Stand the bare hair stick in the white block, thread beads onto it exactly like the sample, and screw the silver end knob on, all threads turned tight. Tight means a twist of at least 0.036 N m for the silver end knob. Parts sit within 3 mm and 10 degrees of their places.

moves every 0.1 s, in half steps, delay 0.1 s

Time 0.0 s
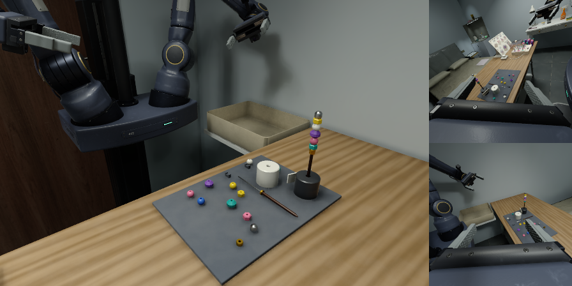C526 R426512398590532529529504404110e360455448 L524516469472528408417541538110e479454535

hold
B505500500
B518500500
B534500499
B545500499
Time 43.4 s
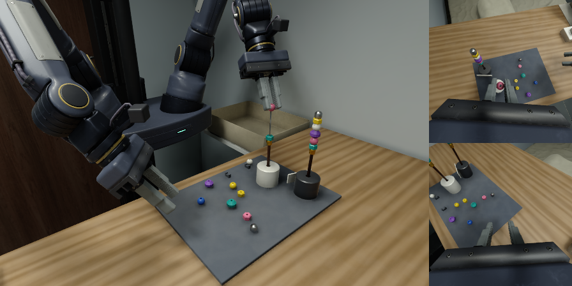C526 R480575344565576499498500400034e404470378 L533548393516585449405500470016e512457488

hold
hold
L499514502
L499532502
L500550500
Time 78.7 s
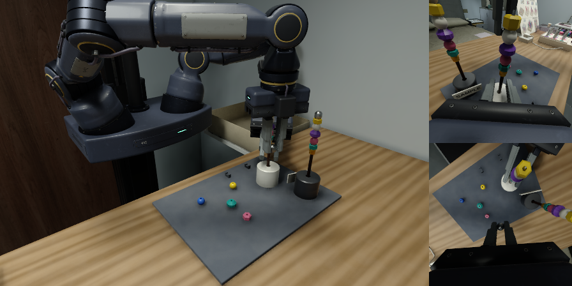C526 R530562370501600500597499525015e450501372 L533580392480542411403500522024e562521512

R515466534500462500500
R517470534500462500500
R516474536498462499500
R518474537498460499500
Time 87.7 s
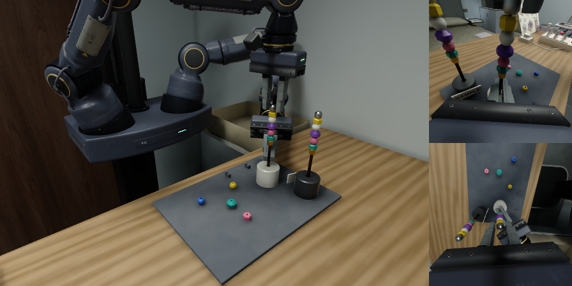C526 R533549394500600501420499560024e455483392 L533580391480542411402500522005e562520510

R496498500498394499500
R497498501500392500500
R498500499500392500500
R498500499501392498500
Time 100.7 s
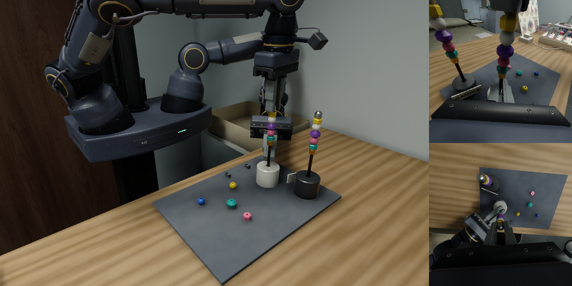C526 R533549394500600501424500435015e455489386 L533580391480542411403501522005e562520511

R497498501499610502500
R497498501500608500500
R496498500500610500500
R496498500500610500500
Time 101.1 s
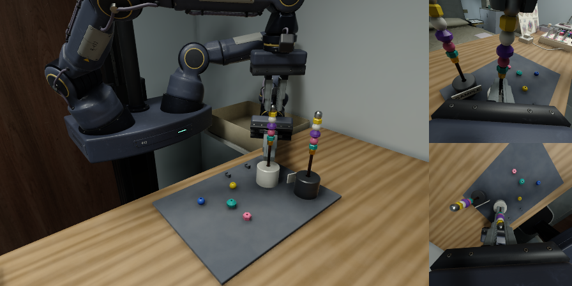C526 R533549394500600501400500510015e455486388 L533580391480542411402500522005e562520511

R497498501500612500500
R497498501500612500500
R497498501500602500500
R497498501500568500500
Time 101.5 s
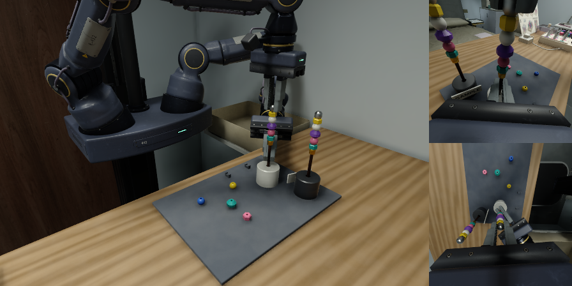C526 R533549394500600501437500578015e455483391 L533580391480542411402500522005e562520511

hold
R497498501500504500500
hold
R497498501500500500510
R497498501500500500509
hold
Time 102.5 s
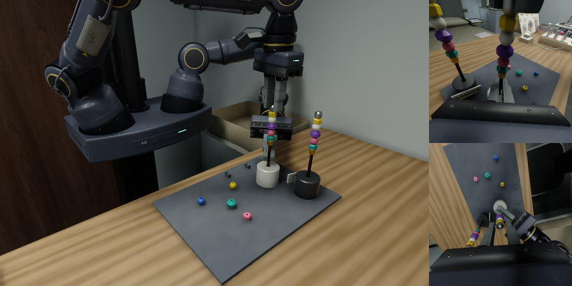C526 R533549394500600501455500589024e455482393 L533580391480542411402500522005e562520510

R496500499500454500500
R496498500500414500500
R497498501501396498500
R498498499501392498500
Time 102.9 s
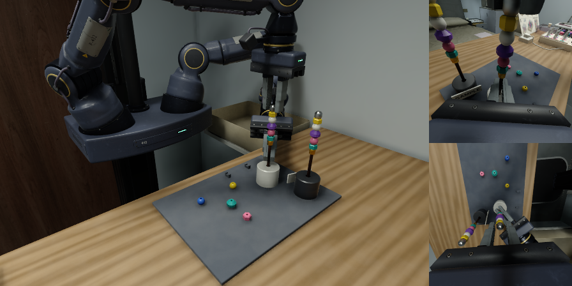C526 R533549394500600501429499570024e455483391 L533580391480542411402500522005e562520510

R496498500500388500500
R496498500498388499500
R497498501500390500500
R498500499500388500500
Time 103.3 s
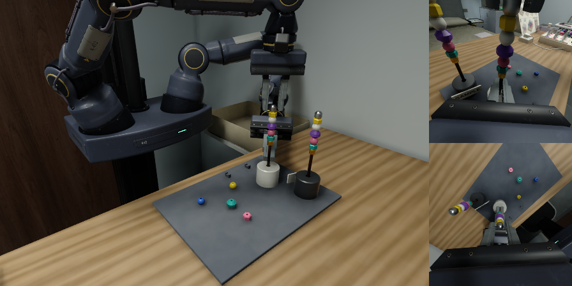C526 R533549394500600501400500499024e455486388 L533580391480542411402500522005e562520510

R498500499500388500500
R496498500501390498500
R496498500501388498500
R498498499500390500500
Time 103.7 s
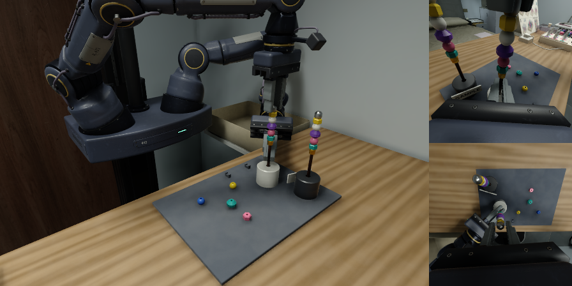C526 R533549394499600500432500427024e455490385 L533580391480542411402500522005e562520510

R497498501500390500500
R497498501500388500500
R496500499501392498500
R498500499500390500500
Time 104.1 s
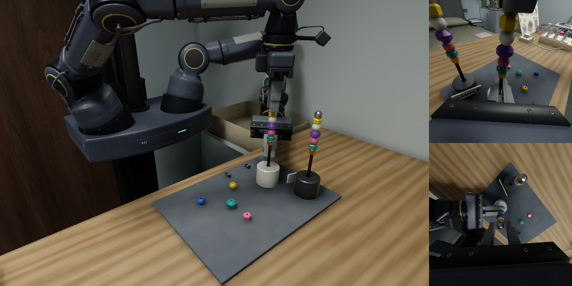C526 R533549394499600500506500400024e456493383 L533580391480542411402500522005e562520511

R497498501500388500500
R497498501500390500500
R496498499501390498500
R496498500500388500500
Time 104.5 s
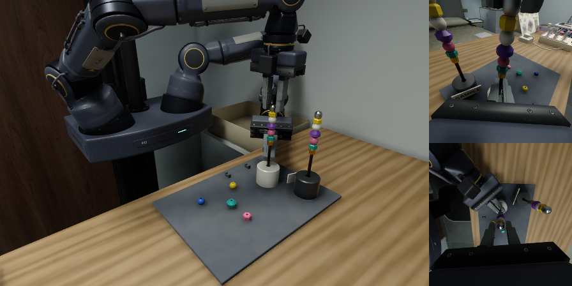C526 R533549394500600499582500443024e456496380 L533580391480542411402500522005e562520510

R497498501500390500500
R497500501500390500500
R498500499500390500500
R498498499500388500500
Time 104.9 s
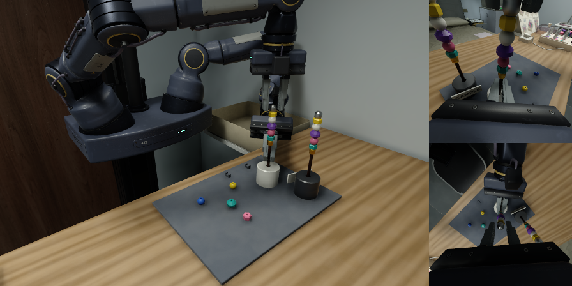C526 R533549394500600500600500509024e456499379 L533580391480542411402500522005e562520511

R497498501500388500500
R496498500500396500500
R497498501500436500500
R498498499500474500500
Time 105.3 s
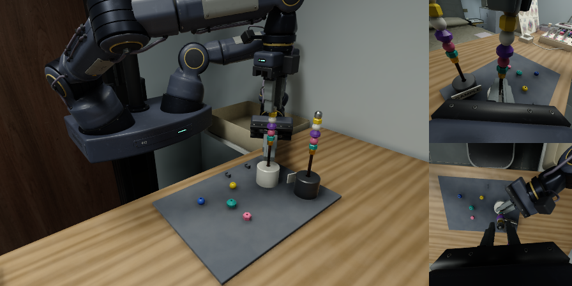C526 R533549394500600500563500577024e457501378 L533580391480542411402500522005e562520510

hold
R496498500501500498496
hold
hold
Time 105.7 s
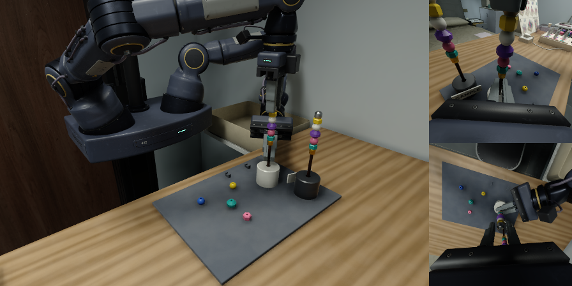C526 R533549394500600500554500584024e457501378 L533580391480542411402500522005e562520511

hold
hold
R497500501500500500496
hold
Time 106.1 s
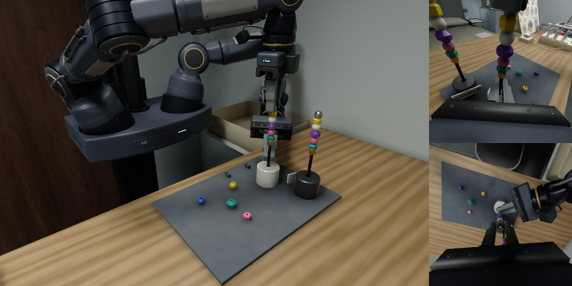C526 R533549394501600500554499584020e457501378 L533580391480542411402500522005e562520511

R497498501500500500496
hold
R498498499500500500496
R496498499500508500500
R496498499500544500500
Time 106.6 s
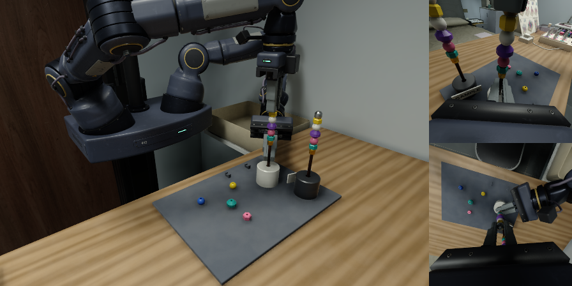C526 R533550394500600500554500584015e457501378 L533580391480542411402500522005e562520511

R496498500498584499500
R497498501498608499500
R497498501500612500500
R497498501500610500500
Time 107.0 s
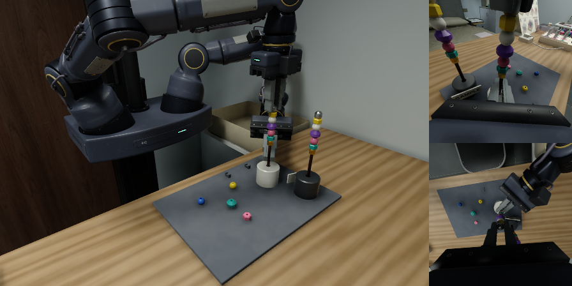C526 R533550394501600499589500546015e456500379 L533580391480542412403500522005e562519510

R496498500500610500500
R496498500500608500500
R496498499500610500500
R496498499500610500500
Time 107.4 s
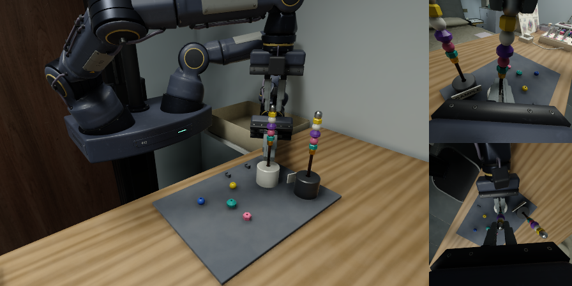C526 R533550394500600500595500469015e456497380 L533580391480542412403501522005e562519510

R497498501500610500500
R497498501500610500500
R497498501498612499505
R496498500498610499500
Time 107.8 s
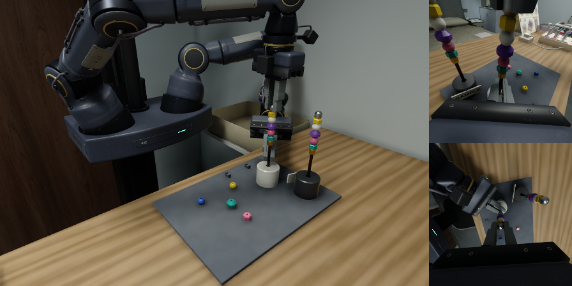C526 R533550394499600500544500410015e456494382 L533580391480542411403500522005e562520510

R496498500500610500500
R496498500500610500500
R497498501500610500500
R497498501500610500500
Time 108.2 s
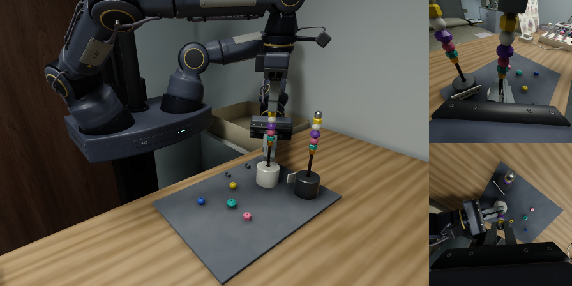C526 R533550394500600500457500410015e455490385 L533580391480542411403501522005e562520510

R497498501500612500500
R496498500500610500500
R496498500500612500500
R497498501500610500500
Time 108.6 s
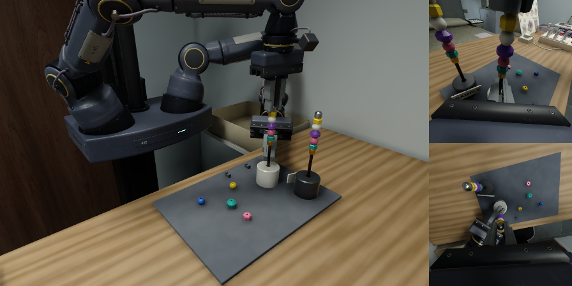C526 R533550394500600501408500460015e455488387 L533580391480542411403501522005e562520511

R497498501499610502500
R497498501500610500500
R497498501500612500500
R497498501500610500500
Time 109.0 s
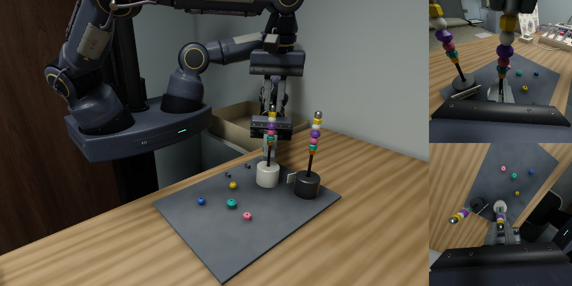C526 R533550394500600500412500547015e455484390 L533580391480542411402500522005e562520511

R497498501500604500500
R497498501500566500500
hold
hold
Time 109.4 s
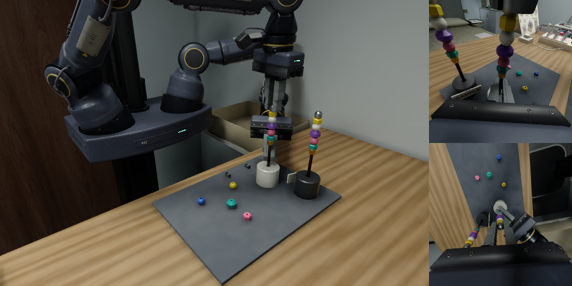C526 R533550394500600500452500588015e455482393 L533580391480541411402500522005e562520511

hold
R496498500500500500510
R496498500500500500509
hold
hold
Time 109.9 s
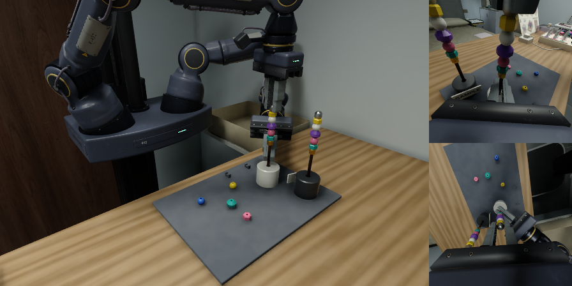C526 R533550394500600500454500589024e455482393 L533580391480542411402500522005e562520511

hold
hold
R498498499500476500500
R498498499500434500500
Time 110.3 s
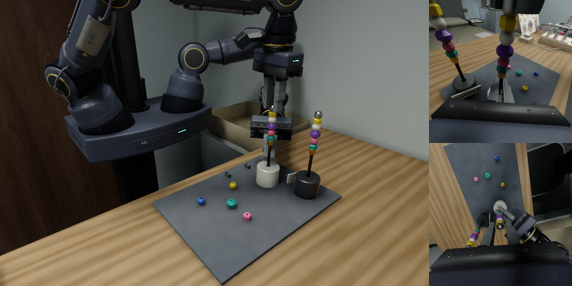C526 R533549394500600500453500588024e455482393 L533580391480542411402500522005e562520510

R497498501501402498500e502510490
R496498500501392498500
R496498500500388500500
R498500499500388500500
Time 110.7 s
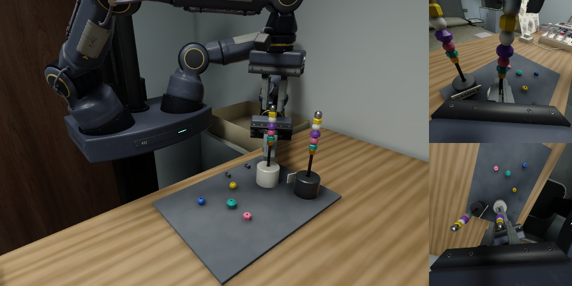C526 R533549394500600501404499527024e455485390 L533580391480542411402500522005e562520511

R498500499500390500500
R497498501500390500500
R496498500501390498500
R496500499501392498500
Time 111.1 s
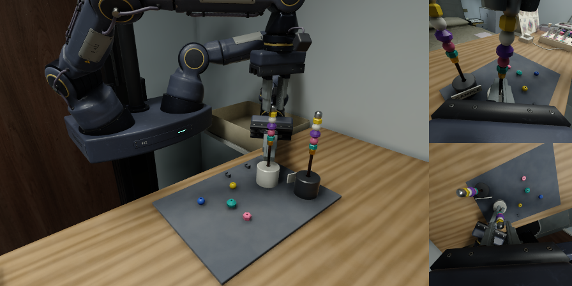C526 R533549394499600501409499458024e455488388 L533580391480542411402500522005e562520511

R496500500500390500500
R497498501498390499500
R498498499501390498500
R497498501500390500500
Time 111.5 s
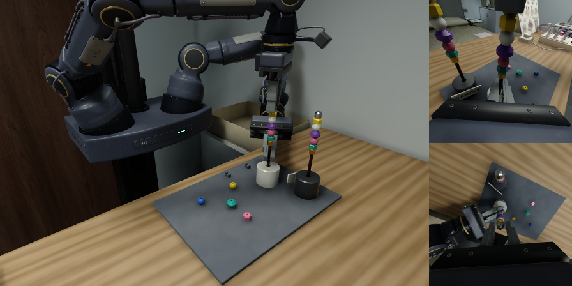C526 R533549394499600500466499406024e455491385 L533580391480542411402500522005e562520511

R497498501500388500500
R497498501500390500500
R496500499500390500500
R496500499500390500500
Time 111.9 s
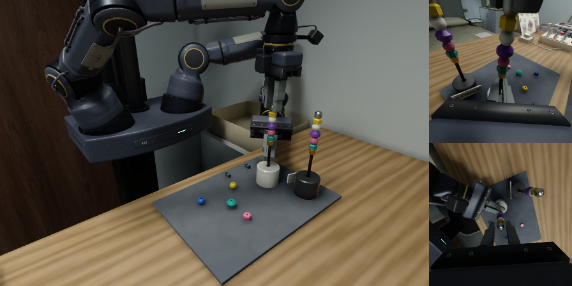C526 R533549394499600499545500411024e456494383 L533580391480542411402500522005e562520511

R497498501501390498500
R497498501501390498500
R497498501500390500500
R498498499500390500500
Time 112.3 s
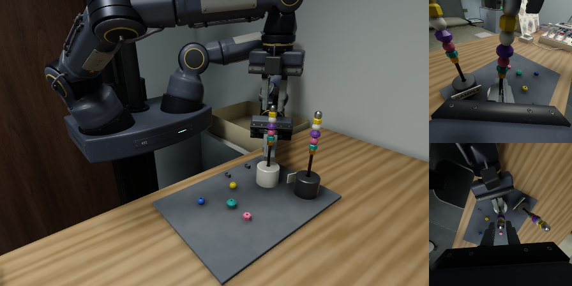C526 R533549394500600500596500471024e456496380 L533580391480542411402500522005e562520511

R498498499500392500500
R496498499500388500500
R496498500500388500500
R497500501500388500500
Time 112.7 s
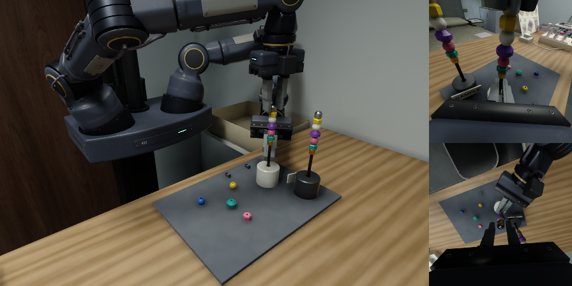C526 R533549394500600500588500548024e456499379 L533580391480542411402500522005e562520511

R497500501498388499500
R497498501500392500500
R497498501500414500500
R498498499500456500500
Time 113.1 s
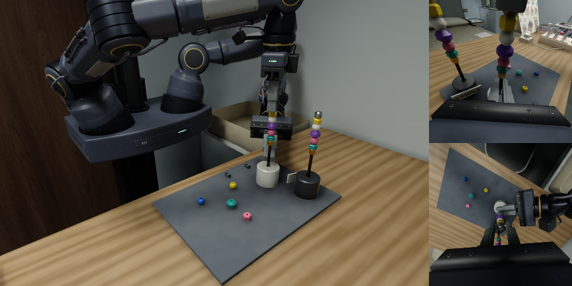C526 R533549394500600500527500596024e457502378 L533580391480542411402500522005e562520511

hold
R496498500
R496500500500500500493
hold
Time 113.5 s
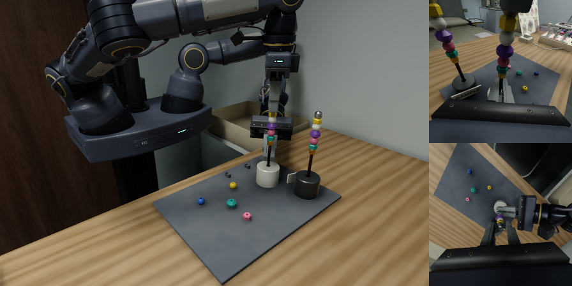C526 R533549394500600500517500599024e457502378 L533580391480542411402500522005e562520511

hold
R497498501500500500493
R497498501500500500493
hold
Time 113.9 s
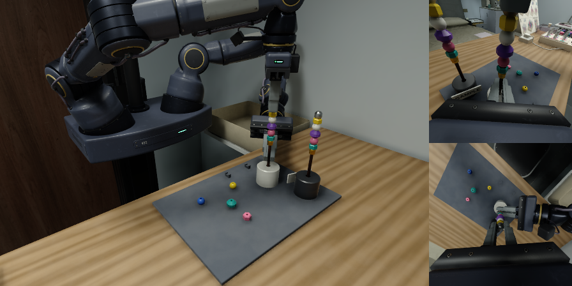C526 R533550394500600500516500599015e457503378 L533580391480542411402500522005e562520510

hold
R497498501501500498494
R497498501501500498504
hold
R497498501500500500500
hold
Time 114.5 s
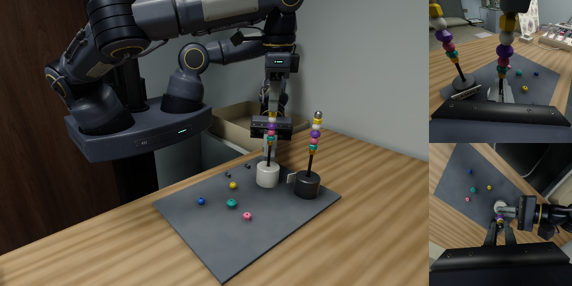C526 R533550394501600500516500599015e457502378 L533580391480542411402500522005e562520511

hold
hold
hold
R497498501500546500500
R497498501500592500500
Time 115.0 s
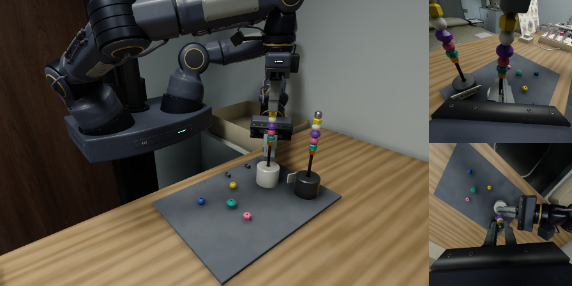C526 R533550394500600500519500598015e457502378 L533580391480542411402500522005e562520511

R496498500500612500500
R496498499500612500500
R496498499500612500500
R498498499500612500500
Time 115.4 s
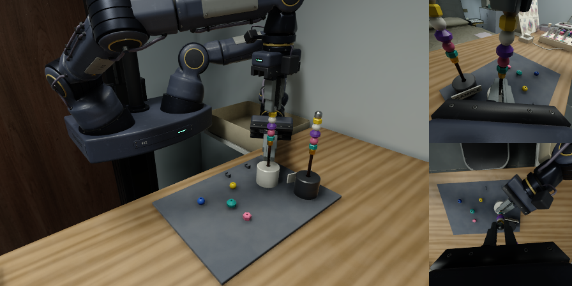C526 R533550394500600500584500554015e457500379 L533580391480542412402500522005e562520510

R497498501498610499500
R496498500498612499500
R496498500500614500500
R496498499500612500500
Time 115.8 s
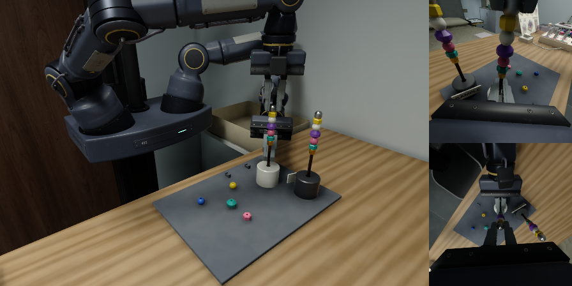C526 R533550394500600499597500477015e456497380 L533580391480542412403501522005e562520510

R498498499500614500500
R497498501500614500500
R496498500500612500500
R496498500500614500500
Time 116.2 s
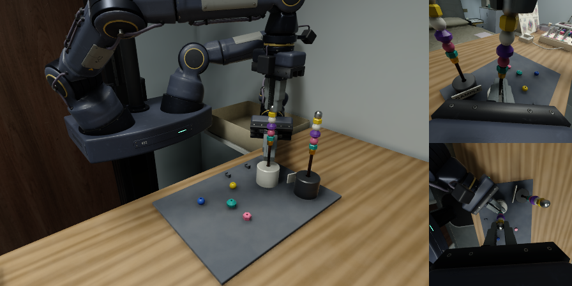C526 R533550394499600500540500408015e456494383 L533580391480542412403501522005e562519510

R496498500498614499500
R497498501498612499500
R497498501500612500500
R497498501500614500500
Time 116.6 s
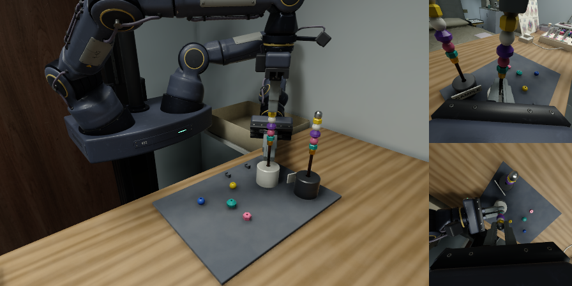C526 R533550394500600500469500405015e455491384 L533580391480542411403501522005e562520511

R496498500500610500500
R497498503500610500500
R496498500500614500500
R497498501500614500500
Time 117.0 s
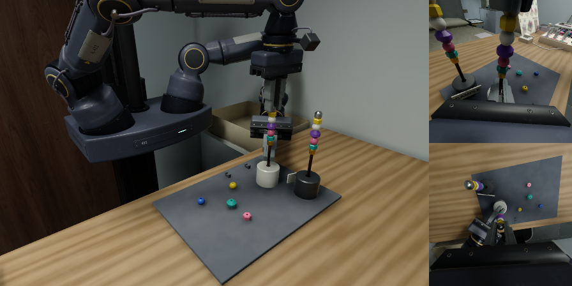C526 R533549394500600500410500456015e455488386 L533580391480542411403500522005e562520511

R497498501500614500500
R497498501500610500500
R497498501500588500500
R497498501500568500500
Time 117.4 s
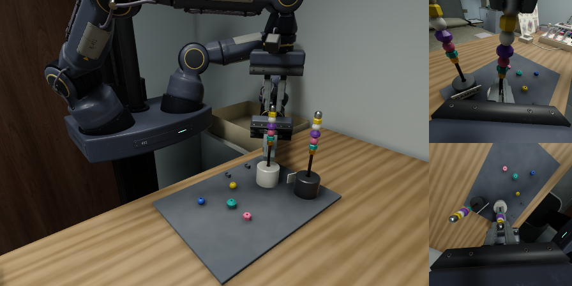C526 R533549394500600500406500534015e455485389 L533580391480542411403500522005e562520511

R496498500500544500500
R496498500500528500500
R497498501500518500500
R497498501500512500500
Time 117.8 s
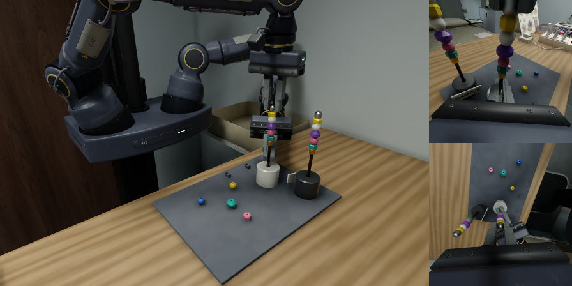C526 R533550394500600500420500560015e455484391 L533580391480542411403501523005e562520511

R498498499500506500500
hold
hold
R496498500
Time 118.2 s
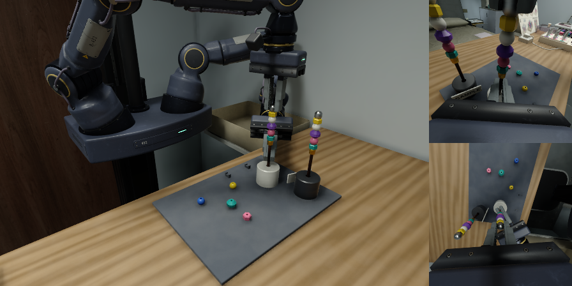C526 R533549394500600500422500563015e455484391 L533580391480542411403500522005e562520511

hold
R496498500500502500500
R498498499500516500500
R498498499500530500500
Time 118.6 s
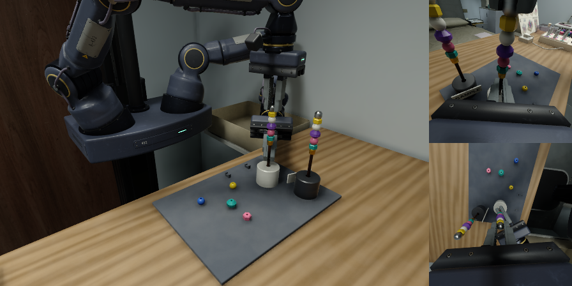C526 R533550394500600500423500564015e455483391 L533580391480542411403501522005e562520511

R497498501500544500500
R497498501500550500500
R496498500500542500500
R496498500500528500500
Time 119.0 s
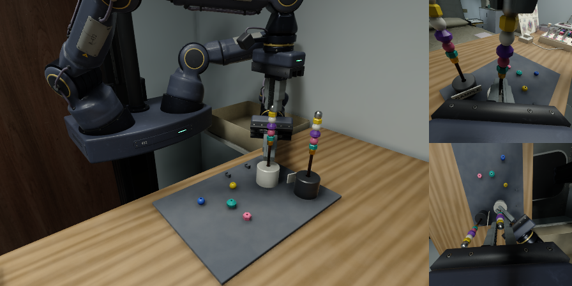C526 R533549394500600500447500585015e455483393 L533580391480542411403500522005e562520511

R496498500500518500500
R497498501500512500500
hold
hold
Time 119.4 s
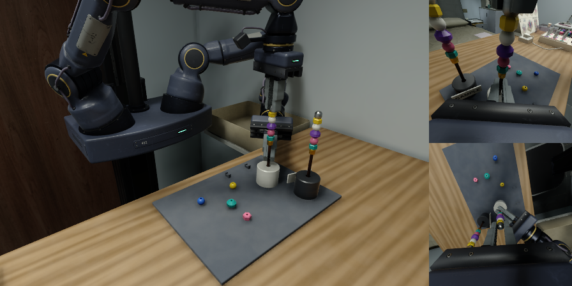C526 R533549394500600500457500590015e455482393 L533580391480542411403500523005e562520511

R497498501501502498509 L497498501500500500520
hold
hold
R496498499500500500500
